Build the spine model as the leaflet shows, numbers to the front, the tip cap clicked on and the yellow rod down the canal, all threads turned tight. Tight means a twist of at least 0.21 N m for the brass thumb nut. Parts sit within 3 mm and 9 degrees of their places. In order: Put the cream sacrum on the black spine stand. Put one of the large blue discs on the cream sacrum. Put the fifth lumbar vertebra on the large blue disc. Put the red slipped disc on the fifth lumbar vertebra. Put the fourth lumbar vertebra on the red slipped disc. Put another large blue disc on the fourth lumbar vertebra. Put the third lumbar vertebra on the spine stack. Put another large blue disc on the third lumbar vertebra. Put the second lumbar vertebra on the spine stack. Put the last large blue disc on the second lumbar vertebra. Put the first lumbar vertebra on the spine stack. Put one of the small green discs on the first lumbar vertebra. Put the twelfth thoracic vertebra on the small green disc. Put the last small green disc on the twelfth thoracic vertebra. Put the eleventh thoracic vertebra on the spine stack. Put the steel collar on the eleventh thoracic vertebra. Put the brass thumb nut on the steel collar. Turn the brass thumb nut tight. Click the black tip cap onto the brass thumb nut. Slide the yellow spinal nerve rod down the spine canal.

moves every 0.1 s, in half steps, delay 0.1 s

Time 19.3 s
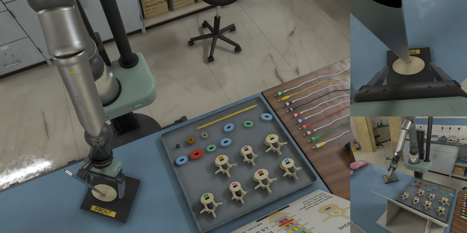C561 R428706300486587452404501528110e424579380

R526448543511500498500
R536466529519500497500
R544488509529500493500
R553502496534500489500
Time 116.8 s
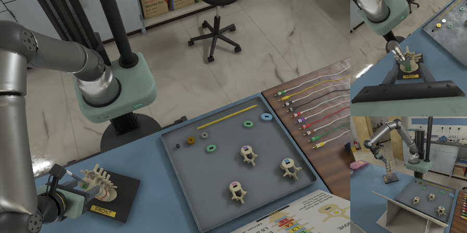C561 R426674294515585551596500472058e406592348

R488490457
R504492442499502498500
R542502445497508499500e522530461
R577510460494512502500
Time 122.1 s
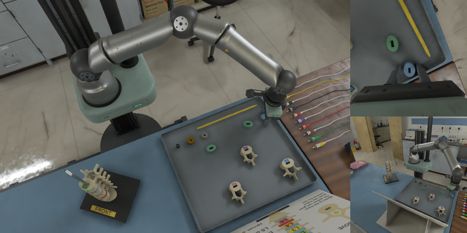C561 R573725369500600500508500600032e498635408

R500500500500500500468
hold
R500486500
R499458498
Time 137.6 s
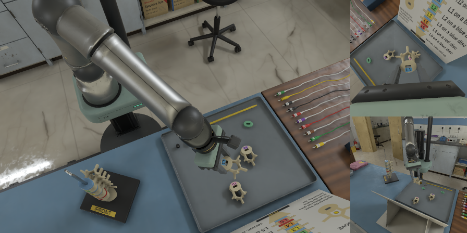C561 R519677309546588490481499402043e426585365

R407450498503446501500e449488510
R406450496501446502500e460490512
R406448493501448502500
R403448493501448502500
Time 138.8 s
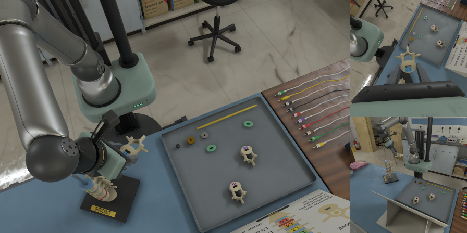C561 R456644306524590538585500448043e406583366

R426464480504470499500
R414458469506484498500
R410458460508488497500
R415464456509488499500
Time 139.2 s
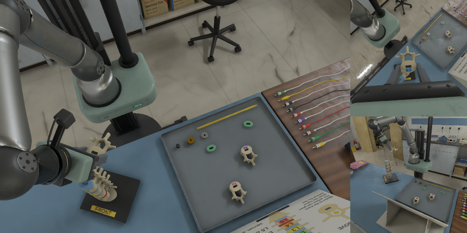C561 R438635301516588544594500466043e401586360

R437490463509492499500
R460514476506494498500
R482514491
R496506498
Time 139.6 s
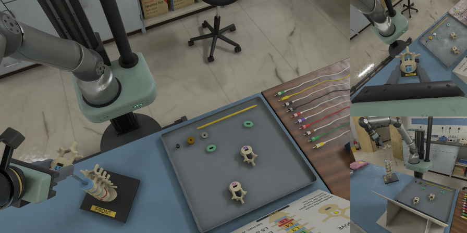C561 R426634294514585550596500472043e398590353

hold
hold
R502502499500502500500
R502504499
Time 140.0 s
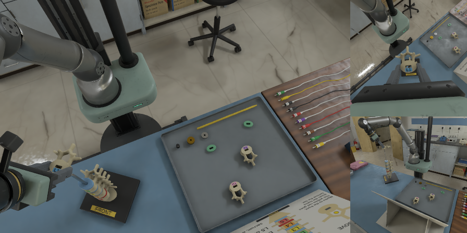C561 R426634294514586550596500472043e398590353

R502508499500502500500
R500508500
R500504500
hold
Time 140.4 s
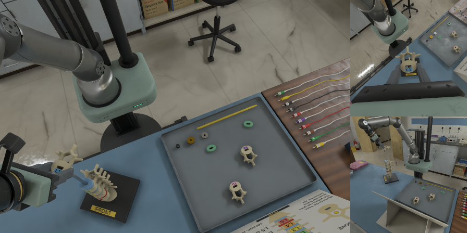C561 R426635294515585550596500471043e398590353

hold
R500500500
R500498500
R499496498
R499498498
R500504500
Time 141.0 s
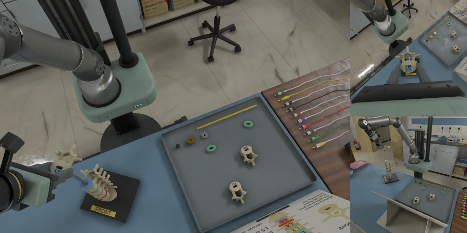C561 R426635294515586549596500471043e398590353

R500506500
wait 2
R500500500
R500498500
R501496502
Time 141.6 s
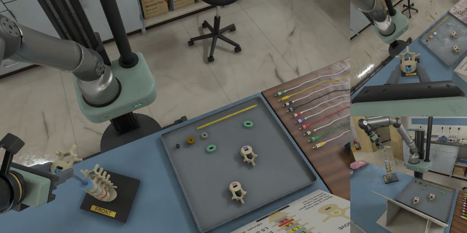C561 R426635294515586550596500471043e398590353

R502498503
R502504503
R500506500
hold
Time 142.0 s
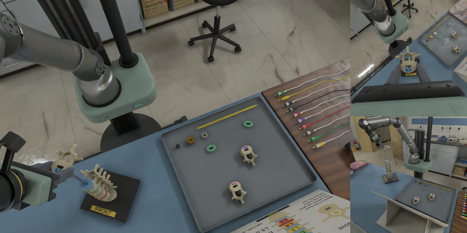C561 R426635295515586550596500471043e398589354

R500502500
hold
hold
R500526500
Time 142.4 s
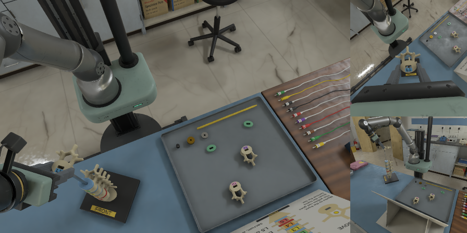C561 R426636294515586549596500471043e398589354

R500556500
R500576500
R500586500
R500584500
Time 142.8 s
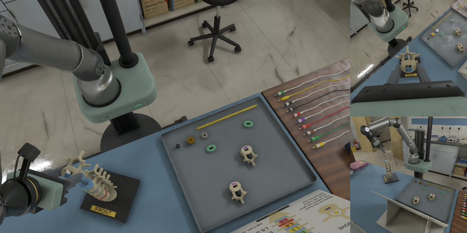C561 R426651295515585550596500471043e397590352

R500574500
R500556500
R499538498
R500518500
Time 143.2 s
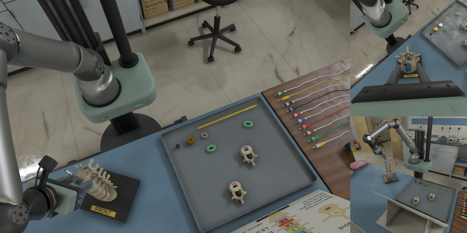C561 R426664294515586550596500471043e395592350

hold
hold
hold
R500500500500500500513
hold
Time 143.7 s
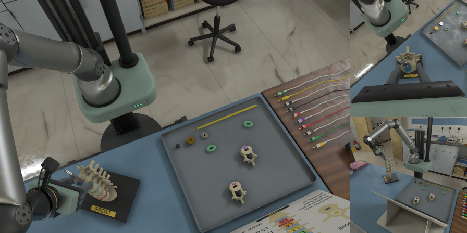C561 R426665295515586549596500471043e395592350

hold
hold
R497498495
R491492472
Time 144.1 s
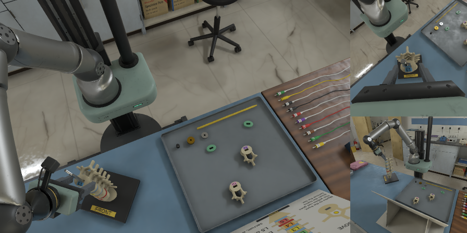C561 R426665294515586549596500471056e395592350

R491484451
R517472454497494502500
R551460475494490502500
R577456499491486501500
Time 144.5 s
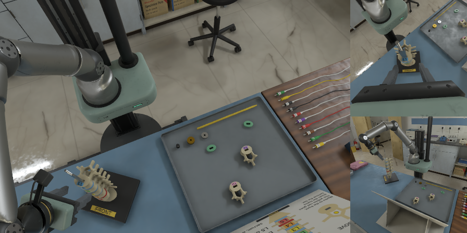C561 R428660286513587548596500474056e396596344

R587460518489486502500
R593468531489488502500
R594480535491490501500
R584500535494504502500
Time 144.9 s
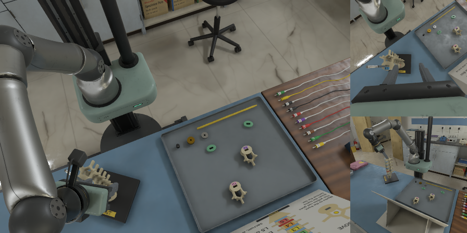C561 R450652291506590542599500484056e407593347

R571516534491522501500
R554524526489540502500
R541524521491554504500
R542534522492560503500
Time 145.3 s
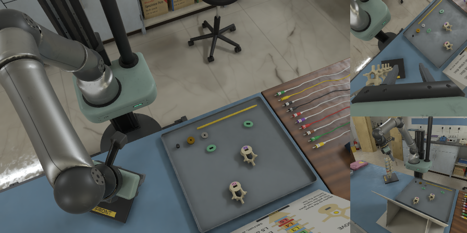C561 R463656297515593533590501457056e410588355

R549544530491560504500
R551550533492560506500
R552550535493560507500
R552550535493560507500
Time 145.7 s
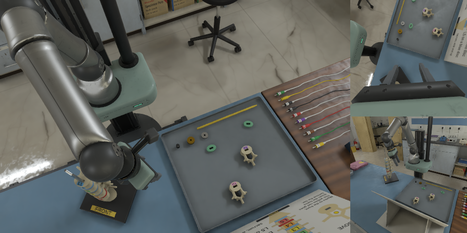C561 R475667304523596518561501421056e413583365

R552550535494560509500
R552552535497562509500
R552552535497562509500
R549550537497560509500
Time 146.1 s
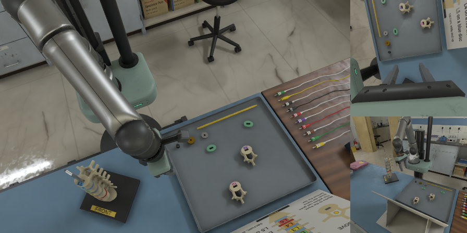C561 R487679312521598504518501402056e419582369

R549550537500560510500
R549552537501560512500
R549550537500560510500
R549550540501562509500
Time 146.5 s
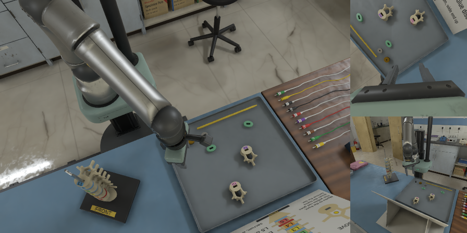C561 R498690320514599496472500404056e429584369

R549550540504562509500
R550552538506562508500
R550552538506562508500
R549550540507560507500
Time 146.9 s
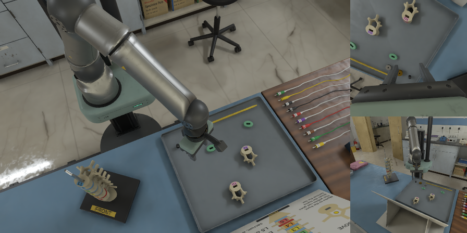C561 R509702329505600496431500427056e443589367

R549550540506560506500
R544544536505554504500
R537536530507544503500
R520520518504524502500
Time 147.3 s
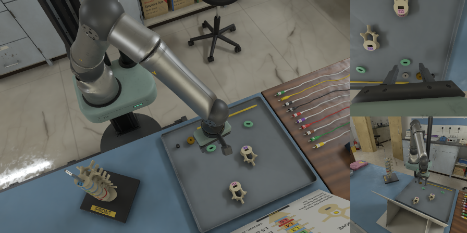C561 R518711336500600499410500457056e454594367

hold
hold
hold
R500520500500500500496
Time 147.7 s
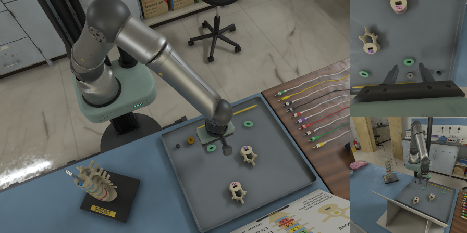C561 R519712337499600500407500463056e457596367

R500538500
R501546497
R499542498
R500536500499502498500
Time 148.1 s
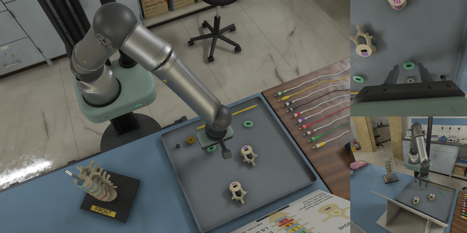C561 R519721337499600500407500463052e461600365

R500528500
R498516501
hold
R500500500
